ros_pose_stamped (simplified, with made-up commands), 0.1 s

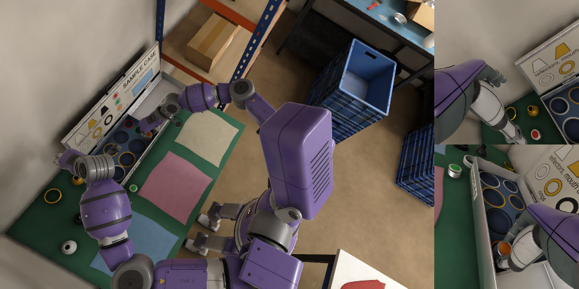R 554 -153 54, 0 0 -100, 60 80 0, 15, tips 15 26 124, 15 68 126, 6 44 63, -10 43 56. L 621 148 281, 0 0 -100, -100 0 0, 96, tips 15 12 123, 21 -106 124, 4 -106 125, -13 -107 122. Base. Camera 298 282 1175, -3 -45 -89, -87 -43 25
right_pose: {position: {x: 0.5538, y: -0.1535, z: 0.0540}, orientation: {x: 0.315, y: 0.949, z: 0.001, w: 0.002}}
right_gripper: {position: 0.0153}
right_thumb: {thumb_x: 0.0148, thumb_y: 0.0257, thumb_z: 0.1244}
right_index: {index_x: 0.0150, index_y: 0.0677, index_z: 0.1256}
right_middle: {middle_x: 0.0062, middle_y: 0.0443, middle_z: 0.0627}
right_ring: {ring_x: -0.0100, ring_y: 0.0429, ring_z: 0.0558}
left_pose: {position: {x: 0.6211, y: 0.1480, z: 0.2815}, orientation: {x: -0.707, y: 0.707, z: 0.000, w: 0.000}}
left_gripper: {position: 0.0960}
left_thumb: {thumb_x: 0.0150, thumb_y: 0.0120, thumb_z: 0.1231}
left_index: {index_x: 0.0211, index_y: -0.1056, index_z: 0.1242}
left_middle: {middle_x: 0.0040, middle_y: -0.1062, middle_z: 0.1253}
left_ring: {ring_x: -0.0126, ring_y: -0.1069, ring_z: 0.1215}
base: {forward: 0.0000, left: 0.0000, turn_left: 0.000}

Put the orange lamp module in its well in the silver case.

right_pose: {position: {x: 0.5539, y: -0.1536, z: 0.0490}, orientation: {x: 0.316, y: 0.949, z: 0.001, w: 0.002}}
right_gripper: {position: 0.0000}
right_thumb: {thumb_x: 0.0152, thumb_y: 0.0353, thumb_z: 0.1221}
right_index: {index_x: 0.0163, index_y: 0.0578, index_z: 0.1234}
right_middle: {middle_x: 0.0062, middle_y: 0.0443, middle_z: 0.0626}
right_ring: {ring_x: -0.0100, ring_y: 0.0430, ring_z: 0.0558}
left_pose: {position: {x: 0.6211, y: 0.1480, z: 0.2817}, orientation: {x: -0.707, y: 0.707, z: 0.000, w: 0.000}}
